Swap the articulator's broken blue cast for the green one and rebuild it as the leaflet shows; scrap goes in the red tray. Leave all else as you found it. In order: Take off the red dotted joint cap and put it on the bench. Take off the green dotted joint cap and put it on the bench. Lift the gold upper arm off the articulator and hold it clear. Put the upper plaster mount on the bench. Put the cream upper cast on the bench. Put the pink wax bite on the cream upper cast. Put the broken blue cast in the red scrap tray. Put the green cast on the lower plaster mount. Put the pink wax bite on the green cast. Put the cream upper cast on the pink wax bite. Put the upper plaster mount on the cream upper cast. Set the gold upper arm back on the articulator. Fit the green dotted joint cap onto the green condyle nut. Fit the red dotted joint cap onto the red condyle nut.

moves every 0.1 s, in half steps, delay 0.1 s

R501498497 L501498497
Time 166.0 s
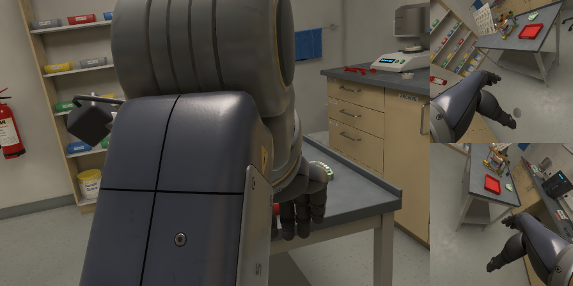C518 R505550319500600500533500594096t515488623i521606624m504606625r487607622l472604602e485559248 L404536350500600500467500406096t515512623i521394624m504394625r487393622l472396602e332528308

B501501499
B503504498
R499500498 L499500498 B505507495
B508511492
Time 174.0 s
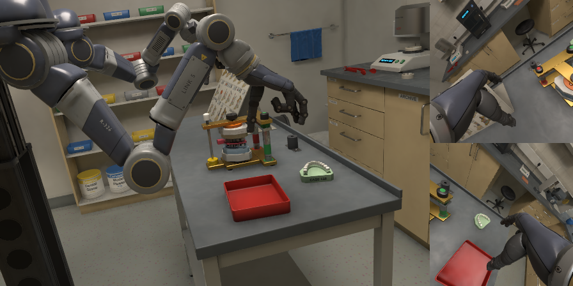C518 R526550437500600500597500523095t515491624i523599626m506603625r490540566l479539560e456559416 L501536538500600500402500480089t515506624i523404626m506400625r490460566l479461559e427528578

R469492567500474500500t500507501i501496500m500495500 L516508473500522500500t500488500i501510500m500512500
R464490585500468500500t500506500i500495500m500495500 L522510467500528500500t500488500i500511500m500512500
R460490594500464500500t500504500i500495500m500495500 L525514461499532498500t500488500i500511500m500512500
R458490598500462500500t500504500i500495500m500495500 L527514457499534498500t500489500i500511500m500512500
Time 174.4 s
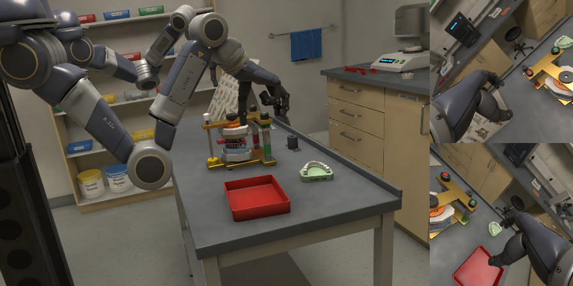C518 R519549453500600500591500542080t515499625i524593625m506597625r490540566l479539559e456559419 L505539532499600500400499498059t515491625i524418626m506416625r490460566l479461559e429529576

R458490598502462499500t500505500i500495500m500495500 L527514457500534500500t500491500i500505500m500505500
R458490595502462499500i500495500m500495500 L528512458502534499500t500498500i500504500m500505500
R457492596500462500500t500504500i500495500m500495500 L528512458499534498500t500498500e520494487
R459490592501464502500t500504500i500495500m500495500 L527514457499534498500t500496499i500504499m500503499
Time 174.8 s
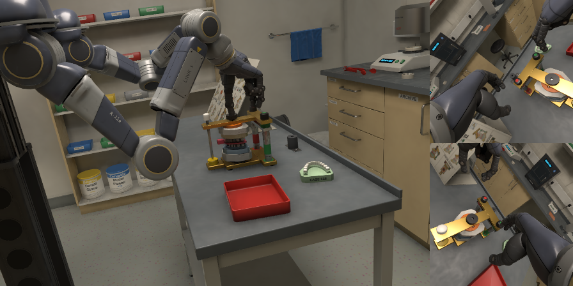C518 R511547474500600500574500567069t515504624i524587625m506591625r490540566l479539559e458557426 L512542522500600500403499525042t515482625i524426626m506425625r490460566l479461559e434530572

R464490585503466501500t500504500i500495500m500495500 L525514458499534498500t500499500i500501500m501501500
R472492565502474499500t500504500i500495500m500495500 L525512461499532498500t500499500
R481496538500484500500t500504500i500495500m500495500 L522510464500528500500
R489498516t500504500i500495500m500495500 L515508471500520500500
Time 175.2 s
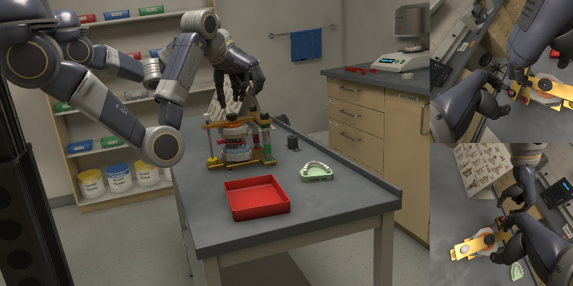C518 R504545491500600499558500582058t515509625i524581625m506584625r490540566l479539559e460554432 L518545514500600500412500548038t515480624i524427626m507426625r490460566l479461559e439529568

R496500505502498499500t500504500i500495500m500495500 L508504483499512498500
R497498499t500504500i500495500m500495500 L502500492499506498500
R497498499t500504500i500495500m500495500 L500500496500502500500
Rt500504500i500495500m500495500
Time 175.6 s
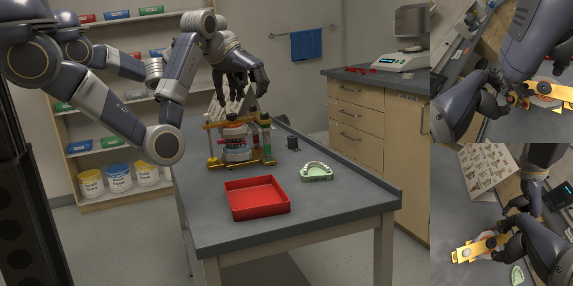C518 R503545493500600500556500583047t515514625i524574625m506578625r490540566l479539559e460554433 L520546511500600500417500555038t515480624i524427626m507426625r490460566l479461559e441528566

Rt500504500i500495500m500495500
Rt500504500i500495500m500495500
Rt500505500i500495500m500495500
Rt500505500i500495500m501495500
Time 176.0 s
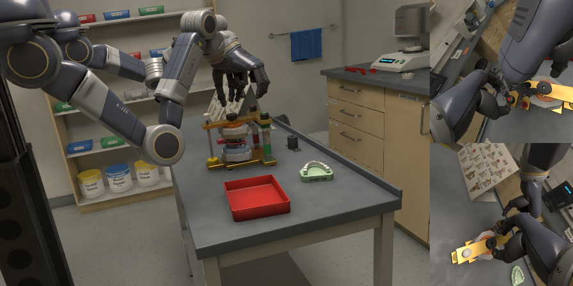C518 R503545493500600500556500583036t515518625i524568625m506572625r490540566l479539559e460554433 L520547511500600500417500555038t515480624i524427626m507426625r490460566l479461559e441528566

Rt500505500i500495500m501495500
Rt500505500i500495500m500495500
Rt500505500i500495500m500495500
Rt499505500i500494500m500495500
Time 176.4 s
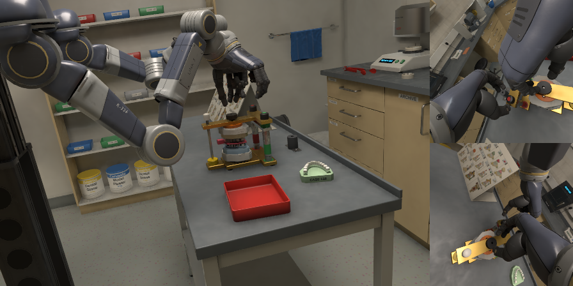C518 R503545493500600500556500583024t516524625i524562626m506565625r490540566l479539559e460554433 L520547511500600500417500555038t515480624i524427626m507426625r490460566l479461559e441528566

Rt499505500i500494500m500495500
R496498498t500506500i500494500m500495500 L496498498
R495498496t500506500i500494500m500495500 L495496496
Rt500506500i500495500m500495500
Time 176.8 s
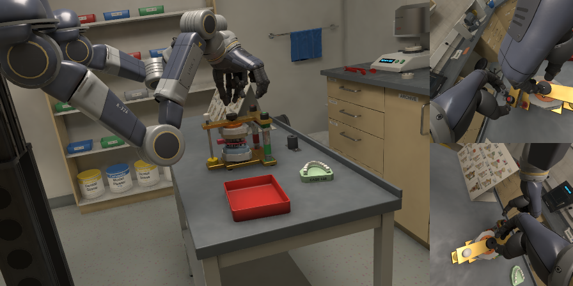C518 R503545493500600500556500583011t515531625i524555626m506559625r490540566l479539559e460554433 L520546510500600500417500555038t515480624i524427626m507426625r490460566l479461559e441528566

Rt500506500m500495500
Rt500506500m500494500
Rt500506500
R497502499t500506500 L497502499500502500500
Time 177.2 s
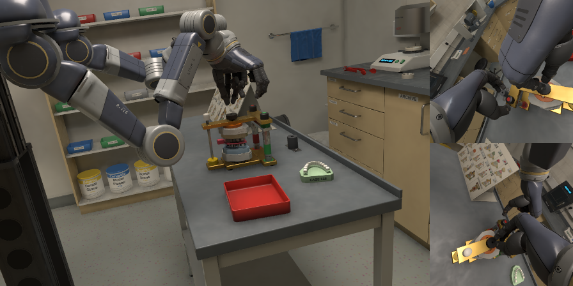C518 R503545493500600500556500583000t515538625i524551626m507552626r490540566l479539559e460554433 L520546510500600500417500555038t515480624i524427626m507426625r490460566l479461559e441528566

R497512499t500507497i499497498m499496498r500500499 L498510501
R499524498499498503500t501513495i498494497m499493497r500500498l500500498 L498522501
R500530500t501513494i498494497m499493496r500500497 L498536501
R499532498500500500500t501507498i499497499m500497498r500500497l501500497 L498540501
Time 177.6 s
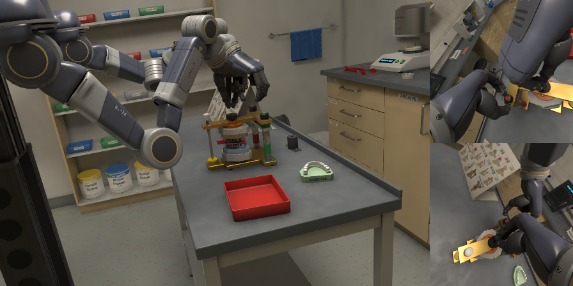C518 R503549493499600500555501583000t515542624i523550625m506550625r490540565l479539558e459555433 L520550511500600500417500556038t515480624i524427626m507426625r490460566l479461559e441530566

R499526498t501502499i500498499m500499499r500500497 L497534499
R497520499i500498500r500500497l500500498 L499520498e496506500
R497520499t501505498i499498499m500498499r500501498l500501498 L499508498e499498503
R497524499t502518493i497492497m499492496
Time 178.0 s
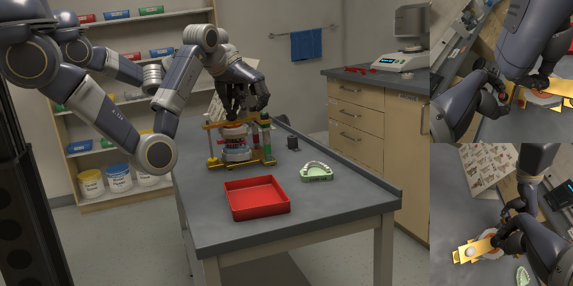C518 R503553493500600501556499583000t515542624i524549625m506550625r490540561l479539555e456558431 L519556511500600500417500556038t515480624i524427626m507426625r490460566l479461559e438533565

R499524498t504529486i496487493m499486492r499501499l500501499
Rt505533483i496484492m499485491r499501498l500501498
Rr500501497
R500524496l500501498
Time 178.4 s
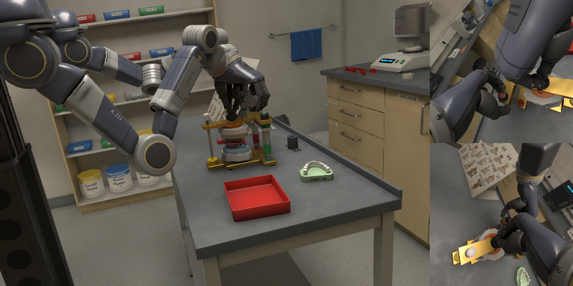C518 R503553493501600501555499583000t514545623i522548625m505548624r490541559l479541553e456558431 L519556511500600500417500556038t515480624i524427626m507426625r490460566l479461559e438533565

Rr500501498l500500498
hold
Rr499501499l500500499 L502502499
L504502500
Rr500501499
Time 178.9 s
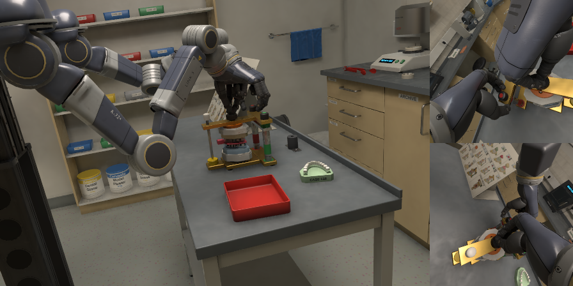C518 R503553493501600501555499583000t514545623i522548625m505548624r490542557l478542551e456558431 L520556511500600500417500556038t515480624i524427626m507426625r490460566l479461559e439533565

Li500499500
hold
Lt500498500i500502500m500502500
Lt500495500i500505500m500505500
Lm500505500
Lt500495500i500506500m500505500
Lt500496500i500506500m500505500
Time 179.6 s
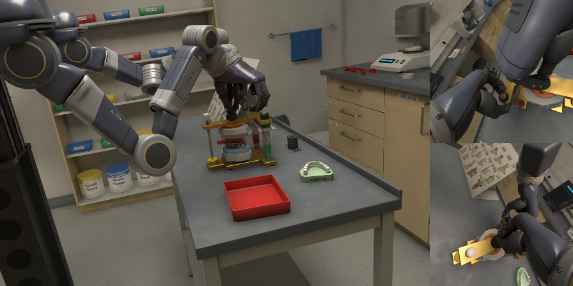C518 R503553493501600501555499583000t514545623i522548625m505548624r490543556l478542551e456558431 L520556511500600500417500556030t515476624i524431626m507431625r490460566l479461559e439533565

Lt500496500i500506500m500505500
Lt500496500i500506500m500505500
Lt500496500i500506500m500505500
L499502498t499496500i500501500m499500500
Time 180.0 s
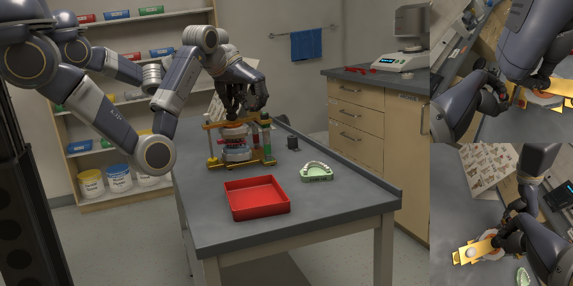C518 R503553493501600501555499583000t514545623i522548625m505548624r490543556l478542551e456558431 L520556511500600500417500556020t516471624i524436626m507436626r490460566l479461559e439533565

Lt500492498i499506498m499505498r500499499
Lt502479493i498512496m499511495r500500497l500499498
Lt504468486i497519493m499517492l501500497
Lt504468485i496519492m499517491r500500497l501500497
L500498500t504467485i496520492m499518492r500500497l501500498
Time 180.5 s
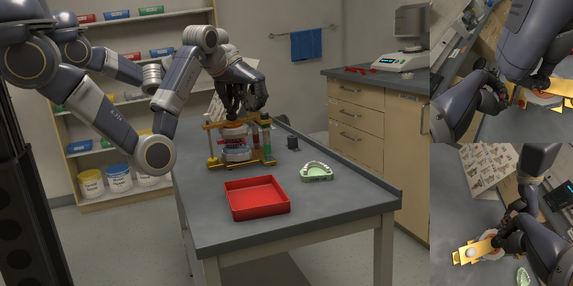C518 R503553493501600501555499583000t514545623i522548625m505548624r490543556l478542551e456558431 L520556511500600500417500556014t516468624i525439626m505438625r490460564l479461557e439533565

L500492500t503468485m500518492r500500497l500500498
L500486500r500500497l500500498
L500482500r500500497l500500498
Rt505529484 L500476500
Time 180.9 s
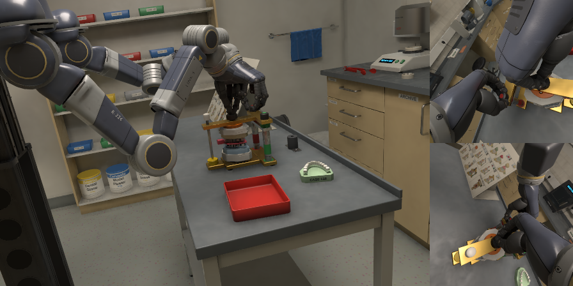C518 R503553493500600501555499583000t514545623i522548625m505548624r490543556l478542551e456558431 L520556511499600500417499556014t516467624i525439626m506438626r490461560l479461554e439533565

L500474500t503469486r500499498l500499498
L502484499t502476491i496515495m500514494r500499498
L503488498t502477491i497514495l500499498
L501492497i497514495r500499499l500499499
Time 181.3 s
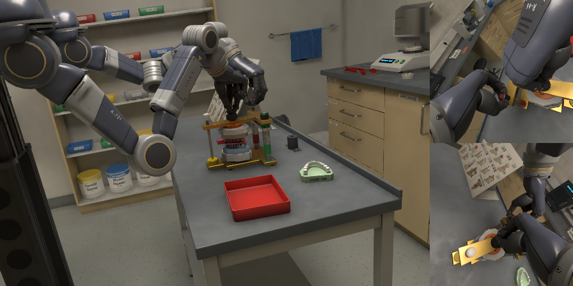C518 R503553493501600501555499583000t514545623i522548625m505548624r490543556l478542551e456558431 L520551511500600500417500556014t515468624i524440626m507438626r490460557l478460552e440531566

Ll500499499
hold
Lr499498499
L502500499
R500516496t504522488i498490495m500492494r500500501l500500501 L502492499
R500504496t502501497i501506499m501508499r500497503l501498503 L501482502
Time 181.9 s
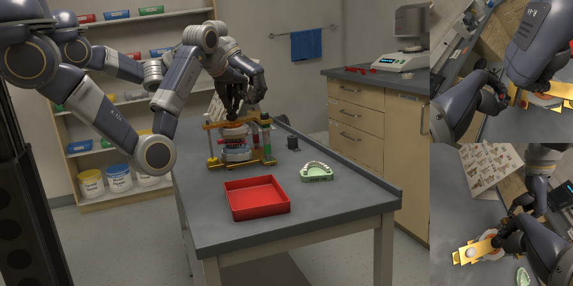C518 R503553493501600501555499583000t514545623i522548625m505548624r490543556l478542551e456558431 L520551511500600500417500556014t515468624i525440626m507438626r490458556l478459551e440530565

R505486492t501481501i502519501m501522501r500497506l501497505 L496480509502494499500
R512468490500498500500t500476502i502520501m499522502r500499505l500499504 L491482520502484499500
R524464485500486500500i501517501m499517502r500500504l500500503 L488492529500474500500
R535478480500472500500i500509500l500500502 L486506537499468498500t504476491
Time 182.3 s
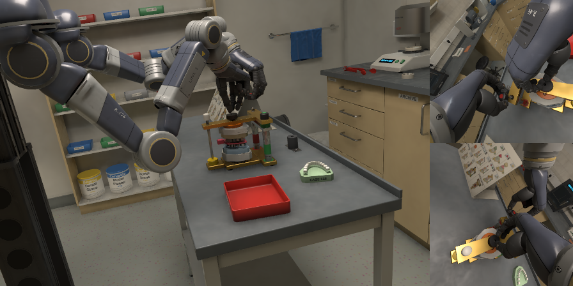C518 R505550492499600500555500583019t515531624i524564625m507566625r490540561l478539555e458556432 L520547513500600500414500551014t515468624i525440626m507438626r490457556l478459551e440529567

R549488476502466499500r500500502 L487524539500466500500e471520514
R557494471502466499500r500500502l501500502 L488538534500466500500e471522511
R557498471500468500500r500500502 L490556530500470500500e469532503
R552498474500470500500r500500502l500500502 L490572525500476500500e465542496
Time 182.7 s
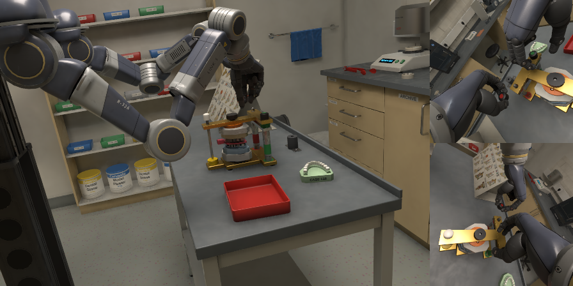C518 R515547487500600500534500594038t515520624i524573625m506573625r490540564l478539558e466549430 L517552522501600500404501528014t515468624i525440626m507438626r490457556l478459551e434533570

R539496480501476497500l500500501 L491584520500484500500e464546492
R522498486501486497500 L492594514e465546489
R509498492500494500500 L495596510
R502498496500498500500 L495594508
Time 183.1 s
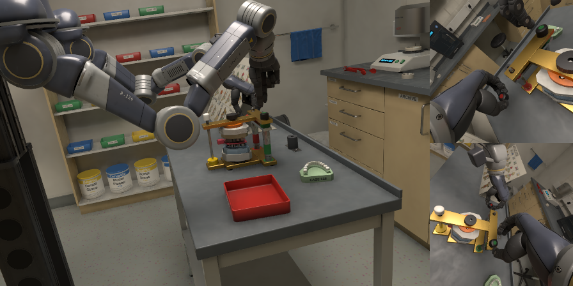C518 R525546483500600500517500599038t515520624i524573625m506573625r490540566l479539559e472543428 L516570526500600499401500516014t515468624i525440626m507438626r490457556l478459551e425543569

R499500498 L497580502
L497560499
L497540499
L498522501
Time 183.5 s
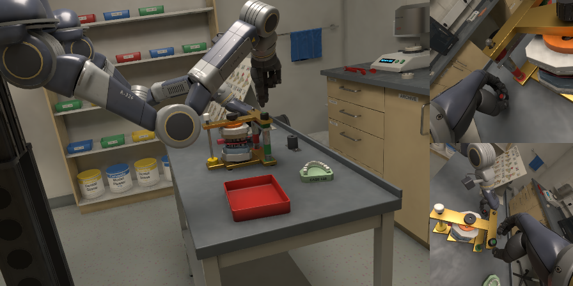C518 R525546483500600500516500599038t515520624i524573625m506573625r490540566l479539559e472542428 L516588527500600499401500516014t515468624i525440626m507438626r490457556l478459551e420551565

L499510498
Lt505476491m498514493
L497502499t505473489i496515494m498515492
Lt505472488i496516494m499516492
